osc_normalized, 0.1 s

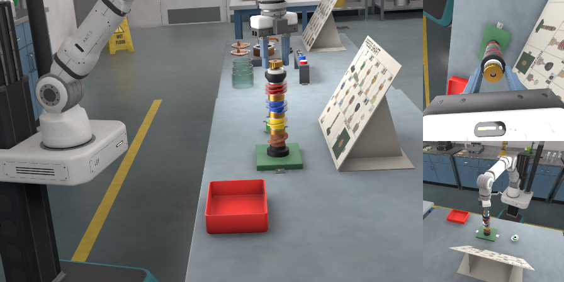R 701 0 1047, 1 -1 -100, 79 62 0, 46. Camera 1006 -1502 1383, -29 90 -33, 96 29 -7

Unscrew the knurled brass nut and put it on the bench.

[0.005, -0.001, 0.000, -0.003, -0.002, -0.357, 0.16]
